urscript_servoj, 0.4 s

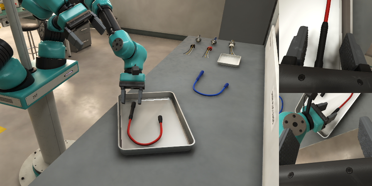R joints -6 6 128 -94 21 -72, 587 -264 315, 73 -5 -69, -31 -91 -26, 94. L joints -31 64 66 20 33 119, 714 -229 70, 17 -62 -76, -97 -26 0, 52. Camera 984 -888 528, -29 81 -51, 94 34 0
servoj([-0.1133, 0.1054, 2.2330, -1.6475, 0.3670, -1.2588]) # right
rq_move(0) # right
servoj([-0.5414, 1.1204, 1.1499, 0.3562, 0.5768, 2.0698]) # left
rq_move(115) # left

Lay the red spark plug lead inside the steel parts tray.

servoj([-0.5425, 0.9811, 1.2168, 0.3208, 0.6445, 2.1131]) # left
rq_move(0) # left
